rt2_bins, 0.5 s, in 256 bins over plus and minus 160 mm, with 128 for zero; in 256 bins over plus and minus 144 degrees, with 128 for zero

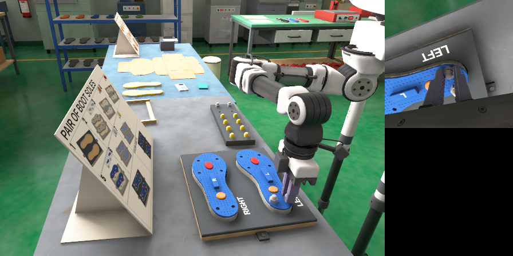R 523 375 51, 0 -1 -100, -9 100 -1, 16. Base. Camera 743 902 510, 2 -88 -48, -100 -3 2

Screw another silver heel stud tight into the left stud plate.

0 128 128 128 128 128 75 255 128 128 128
